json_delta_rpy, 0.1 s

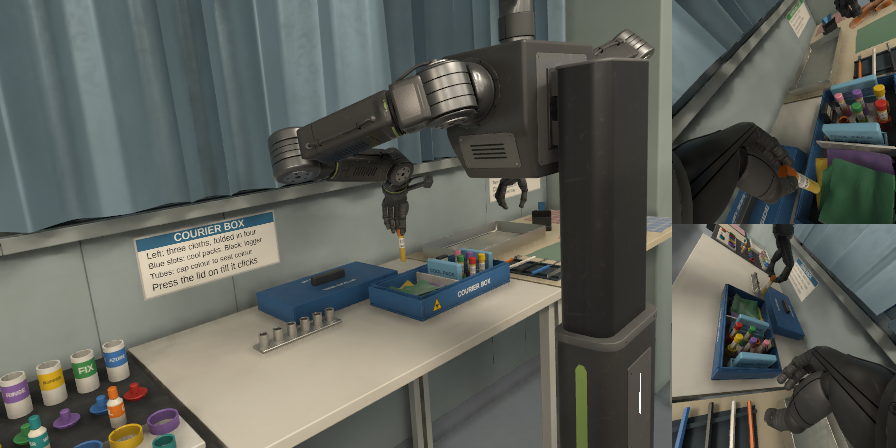R 301 -398 205, 0 1 -100, 70 72 0, 32, tips 13 17 105, 18 62 105, 4 62 105, -11 62 102, -23 63 92. L 400 -20 200, 0 0 -100, -72 69 0, 11, tips 12 -27 104, 17 -49 105, 3 -52 105, -10 -46 102, -23 -48 92. Base. Camera -464 921 473, 76 -63 -19, -65 -75 -10

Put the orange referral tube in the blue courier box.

{"left": {"position": {"x": -1.1, "y": -18.5, "z": -0.2}, "rotation": {"roll": 0.1, "pitch": 0.0, "yaw": -1.4}, "grip": 0.00}}
